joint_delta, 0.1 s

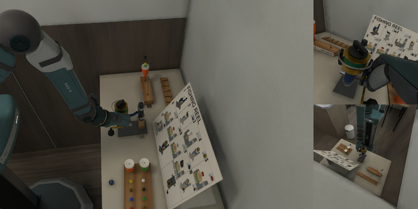R joints -17 44 128 -33 31, 514 169 103, 4 34 -94, 99 -13 -1, 1, tips 13 34 124, 16 59 126, 5 41 106. Torso joints 737. Base. Camera 556 -441 973, 10 63 -77, 99 -12 4

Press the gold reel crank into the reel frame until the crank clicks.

R494500497501505499t510543475i510455470m500500500
